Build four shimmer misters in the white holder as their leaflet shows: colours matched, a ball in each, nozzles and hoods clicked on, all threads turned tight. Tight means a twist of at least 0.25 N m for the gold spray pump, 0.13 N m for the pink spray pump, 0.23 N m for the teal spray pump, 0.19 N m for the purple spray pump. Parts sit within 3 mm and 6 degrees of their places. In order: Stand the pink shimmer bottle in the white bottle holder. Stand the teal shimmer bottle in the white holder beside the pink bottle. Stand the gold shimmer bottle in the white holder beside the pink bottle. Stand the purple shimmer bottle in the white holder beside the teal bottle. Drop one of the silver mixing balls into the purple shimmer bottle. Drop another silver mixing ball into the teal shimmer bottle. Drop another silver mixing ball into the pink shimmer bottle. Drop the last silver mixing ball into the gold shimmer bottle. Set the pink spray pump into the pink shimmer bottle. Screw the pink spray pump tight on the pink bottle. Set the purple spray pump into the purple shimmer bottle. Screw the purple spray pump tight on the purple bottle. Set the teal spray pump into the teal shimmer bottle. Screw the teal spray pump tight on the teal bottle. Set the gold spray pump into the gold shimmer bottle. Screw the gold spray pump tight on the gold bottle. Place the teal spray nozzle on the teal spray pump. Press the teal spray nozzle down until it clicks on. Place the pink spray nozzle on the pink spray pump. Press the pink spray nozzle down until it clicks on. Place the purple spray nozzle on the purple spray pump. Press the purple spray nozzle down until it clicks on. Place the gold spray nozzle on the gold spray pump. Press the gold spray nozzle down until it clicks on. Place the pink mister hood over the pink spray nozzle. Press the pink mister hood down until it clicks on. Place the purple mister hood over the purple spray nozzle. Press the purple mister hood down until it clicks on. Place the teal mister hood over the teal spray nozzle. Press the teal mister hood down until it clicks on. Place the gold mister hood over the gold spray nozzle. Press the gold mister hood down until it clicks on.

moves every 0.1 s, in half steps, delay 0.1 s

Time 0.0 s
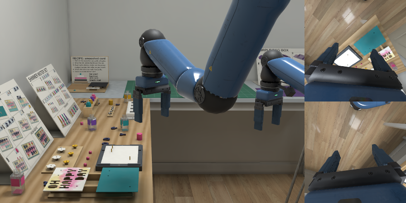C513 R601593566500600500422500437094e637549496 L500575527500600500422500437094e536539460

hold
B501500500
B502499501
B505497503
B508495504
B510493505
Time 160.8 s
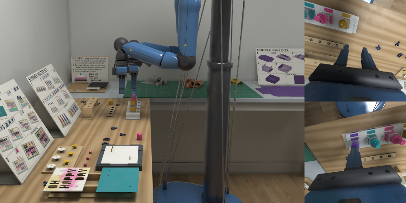C513 R475600767500600500501500400000e549549798 L463592704500600500506500400038e539549686

hold
R496482504500502504527
R489466513499506508500
R479464526500512522500
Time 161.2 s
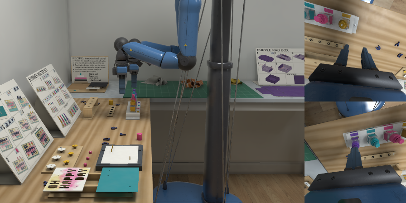C513 R474596769497600500499500400000e550548798 L463593704500600500506500400038e540549686

R468472538502518534500
R465482544502522540500
R461488549504522540500
R459492549506522540500
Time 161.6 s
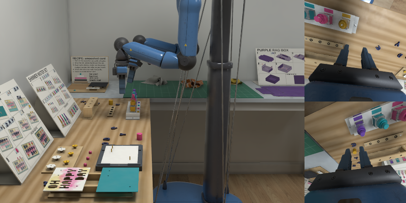C513 R467592778470595505484500401027e559547801 L463592704500600500506500400038e539549686

R461496549508522537500
R469500544507514527500
R478502535504506514500
R486502520503504506500
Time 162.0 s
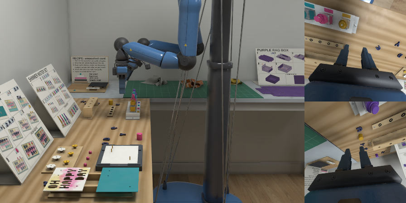C513 R460591788453587513473499404027e565545801 L463593704500600500506500400038e540549686

hold
hold
hold
B500499504
B500498514
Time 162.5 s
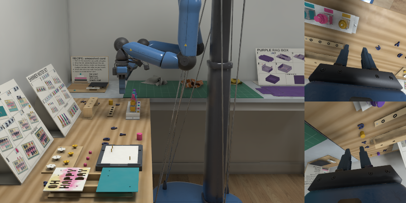C513 R459592788452587514472500404027e564545801 L463593704500600500506500400038e540549686

B500495529
B499493544
B499491555
B500489563
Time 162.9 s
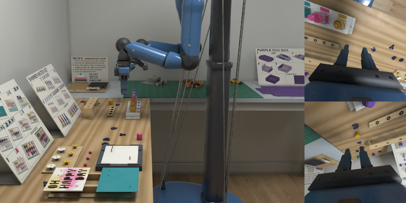C513 R455592780451587509483500402027e557545804 L468593697500600500517500401038e547549687

B500488568
B500488569
B500489567
B500490561
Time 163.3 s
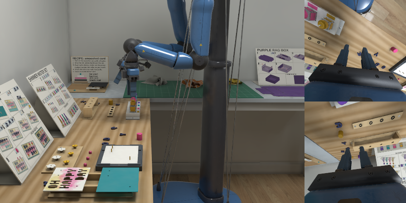C513 R448592763450587498503500400027e543545807 L478593684500600500537500407038e558549691

B500492551
B500494539
B500496525
B500499510
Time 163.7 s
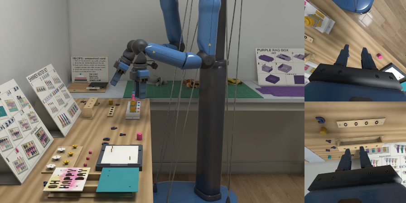C513 R446592750451587491518500402027e535545807 L487593676500600500550500413038e564549694

hold
hold
hold
hold
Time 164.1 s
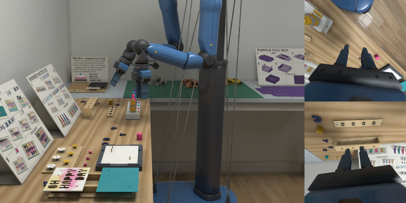C513 R446592749451587491519500402027e535545807 L488593676500600500551500414038e564549694

hold
R500504500 L500504500
R500516500e500518500 L500516500e500518500
R500530500e500534500 L500530500e500534500
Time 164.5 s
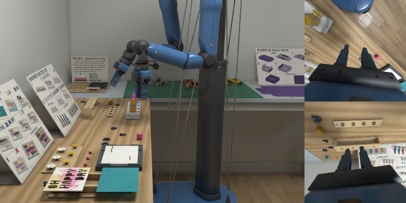C513 R446592749451587491519500402027e535545807 L488593676500600500551500414038e564549694

R500532500e500536500 L500532500e500536500
R500522500e500526500 L500522500e500526500
R500510500 L500510500
hold
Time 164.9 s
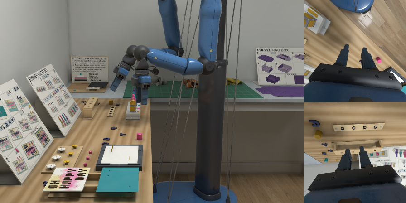C513 R446599749451587491519500402027e535552807 L488600676500600500551500414038e564556694

hold
hold
R475502511 L500506480
R448506522 L499514456
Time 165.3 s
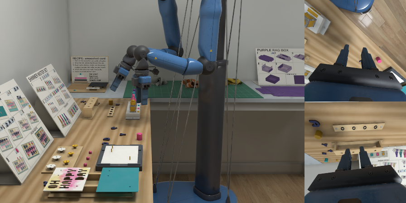C513 R444599750451587491519500402027e535552806 L488600674500600500551500414038e564556694

R425510530 L499520434
R412512538 L499526420
R404512543 L499528414
R404514543 L498528412
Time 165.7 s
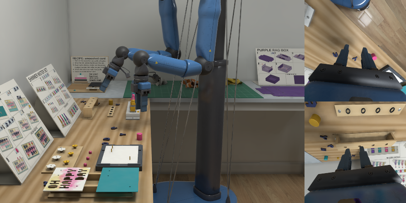C513 R428601757451587490519500402027e530554798 L488605660500600501551501414038e561556692

R404514543 L498530412
R404514543 L499532414
R406514540 L500532422
R406516540 L500532430
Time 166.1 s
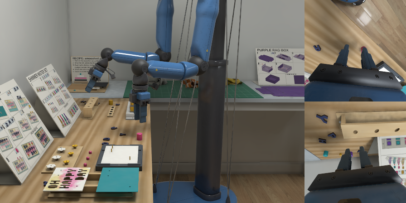C513 R404605767451587490519500402027e511556789 L487612638500600501551501414038e552555685

R406518540 L498528448
R406518540 L499522470
R406520542 L501512488
R406522542
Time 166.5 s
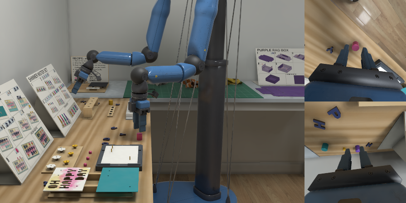C513 R383609777451587491519500402027e491553788 L487618630500600501551500414038e549554681

R410526540
R417530535
R438532525
R462528516
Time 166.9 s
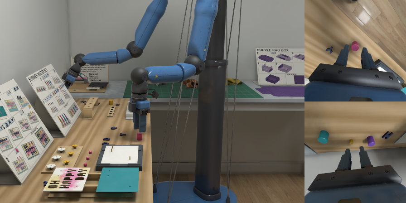C513 R365616785451587491519500402027e472545790 L487617631500600500551500414038e549554681

R485516506
R498504500
hold
hold
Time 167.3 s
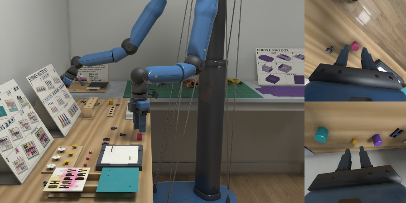C513 R363618786451587491519500402027e468543790 L487617631500600500551500414038e549554681

L500500500
hold
R500512500
R502530498
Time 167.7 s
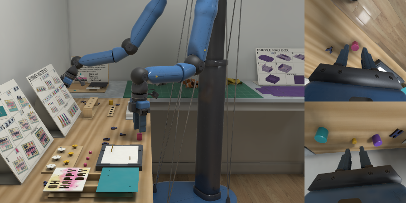C513 R363618786451587491519500402027e468543790 L487618631500600500551500414038e549554681

R502536498
R500528500
R500516500
hold
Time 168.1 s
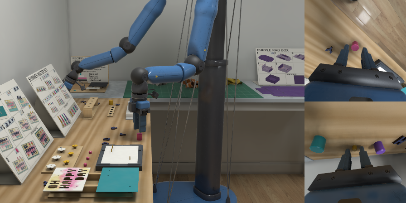C513 R363625786451587491519500402027e465541790 L487618631500600500551500414038e549554681

hold
hold
hold
R500500500500500498479
hold
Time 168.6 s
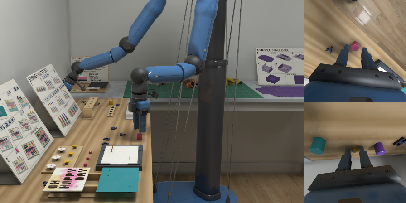C513 R363626785451587491519500402027e465541790 L487617631500600500551500414038e549554681

hold
hold
hold
hold
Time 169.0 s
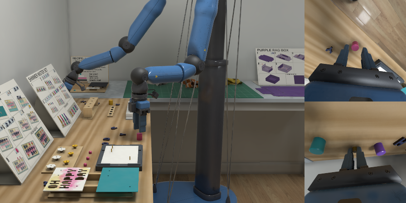C513 R363626785452587491519500402013e464541790 L487618631500600500551500414038e549554681

R504488498
R511468493
R534456480500498500500
R560450463500494500500
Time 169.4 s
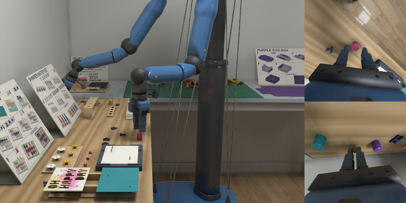C513 R366620783452587490519500402013e472545789 L487618631500600500551500414038e549554681

R579452453500492502500
R587460450500492502500
R589468446500492500500
R586470444500490498500
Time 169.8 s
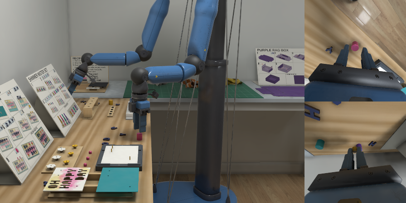C513 R385610772451587488525501403013e493553787 L487617631500600500551500414038e549554681

R589474446500490498500
R589476446498492500500
R590478444498492500500
R590480444500492500500
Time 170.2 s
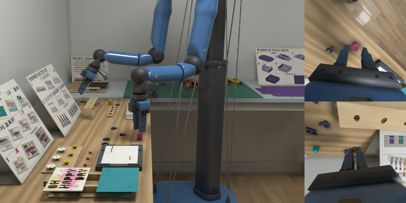C513 R404604760452587485531500405013e510556788 L487618631500600500551500414038e549554681

R591480446500492498500
R591482446500490498500
R590484444498490500500
R590486444498492500500
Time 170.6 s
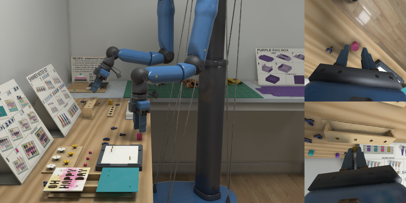C513 R424600748454587482537500407013e523556794 L487618631500600500551500414038e549554681

R593486446500492498500
R593486446500490498500
R590488444500490500500
R590490444498492500500
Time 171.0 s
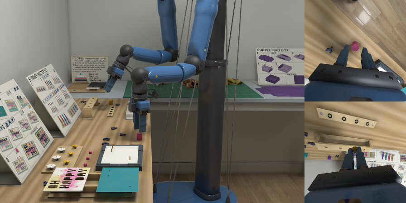C513 R442597737455587480542501409013e528554800 L487617631500600500551500414038e549554681

R592492442498492498500
R592496444500490498500
R589500446500490498500
R585506449500492498500
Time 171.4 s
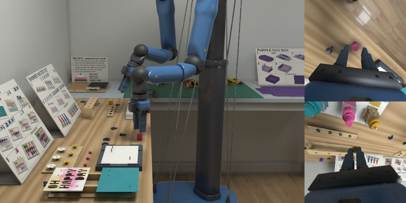C513 R464595723456587476549500413013e524553809 L487617631500600500551500414038e549554681

R568514458500494498500
R539522474
R517520488
R506510495
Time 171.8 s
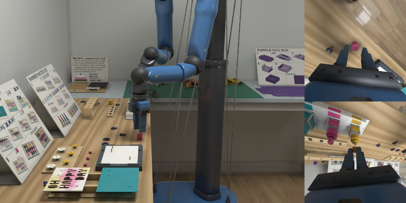C513 R474599717457587475551500414013e520554809 L487618631500600500551500414038e549554681

hold
hold
hold
R500502500 L500520500
R500504500500500502500 L498538500
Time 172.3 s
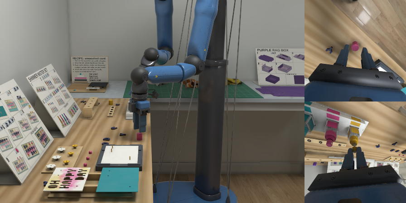C513 R474600717458587475551500414013e520554809 L487618631500600500551500414038e548554681

R500508500 L498536500
R500512500 L498524500
R500510500 L500512502
hold
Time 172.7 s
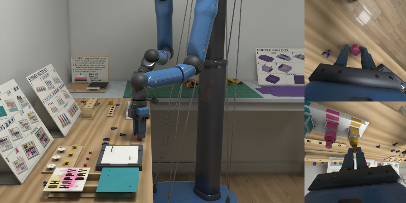C513 R474602717457587475551500414013e520554809 L486625631500600500551500414038e548554680

hold
hold
R500500500500500500510
R500500500500500500507
hold
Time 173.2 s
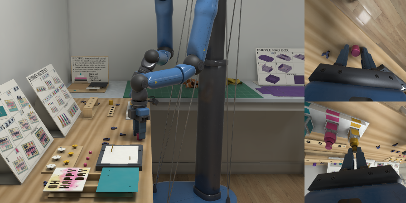C513 R474602717457587475551500414013e520554809 L487625631500600500551500414038e548554680

hold
R500498500
R500486500502500498500
R502476500503500492500
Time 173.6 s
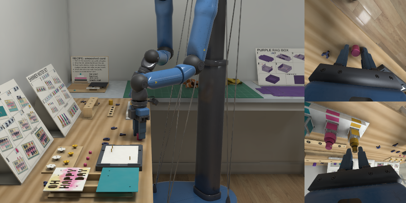C513 R474601717457587475551500414020e520554809 L487625631500600500551500414038e548554681

R504480502512500481500
R504488504519500470500
R502498502522500463500
R502506502522500463500
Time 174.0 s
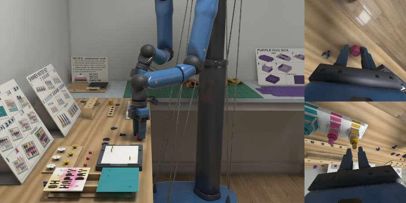C513 R475598717473595484551500414020e518556798 L487625631500600500551500414038e548554681

R502508502522500463500
R502510502522500465500
R502506502514500478500
hold
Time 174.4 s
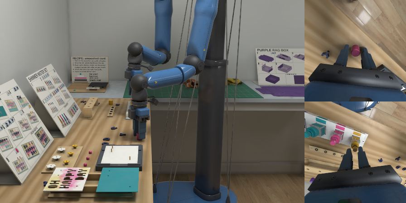C513 R476600718499600500551500414020e513556787 L487625631500600500551500414038e548554681

hold
hold
hold
R500500500500500500480
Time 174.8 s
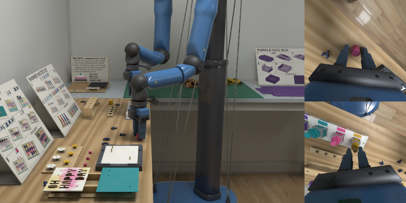C513 R476600718500600500551500414020e513556787 L487625631500600500551500414038e548554681

hold
hold
hold
hold
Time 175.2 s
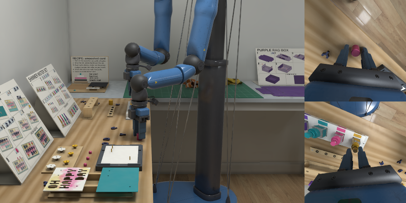C513 R476600718500600500551500414011e513556787 L487625631500600500551500414038e548554680

hold
R500504500
R500510500
R500514500
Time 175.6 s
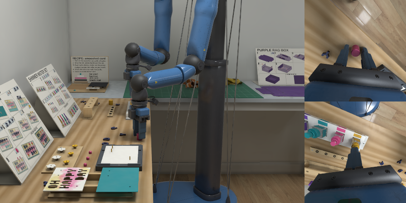C513 R476600718500600500551500414000e513556787 L487625631500600500551500414038e548554681

R500518500
R500524500
R500528502500500500500
R500528502
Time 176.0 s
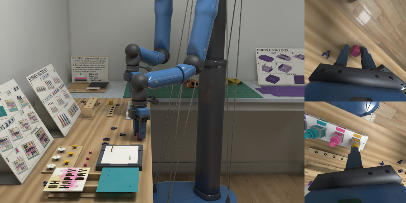C513 R476601718500600500551500414000e513556787 L487625631500600500551500414038e548554681

hold
R500518502
R500500502
R500492502
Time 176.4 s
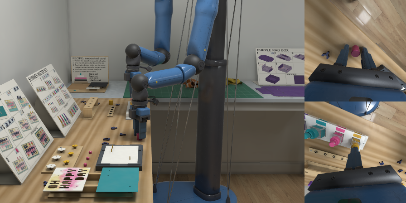C513 R476601718500600500551500414000e513556787 L487625631500600500551500414038e548554680

R500492500
hold
hold
hold
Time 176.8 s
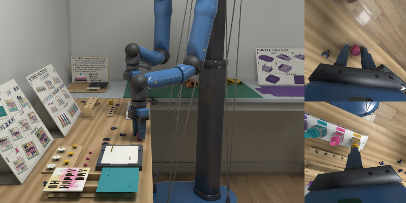C513 R476600718500600500551500414000e513556787 L486625631500600500551500414038e548554680

hold
R498500500500500500538 L500500498500498500474
hold
R500500500 L500500500
